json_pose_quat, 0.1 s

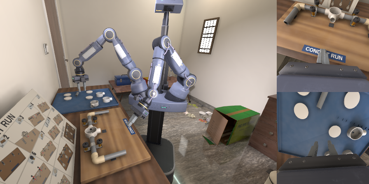R 195 -611 104, 0 0 -100, -87 50 0, 33. L 443 -130 35, 51 -47 -72, -67 -74 1, 0. Base. Camera 1032 40 478, -91 -19 -36, -22 97 4
{"right": {"position": [0.195, -0.611, 0.104], "rotation": [0.001, -0.502, 0.865, 0.000], "gripper": 0.033}, "left": {"position": [0.443, -0.130, 0.035], "rotation": [0.137, 0.866, -0.333, 0.346], "gripper": 0.000}, "base": [0.000, 0.000, 0.000]}

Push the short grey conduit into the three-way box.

{"right": {"position": [0.172, -0.647, 0.105], "rotation": [0.001, -0.433, 0.901, 0.000]}, "left": {"position": [0.437, -0.122, 0.016], "rotation": [0.123, 0.877, -0.335, 0.321]}}
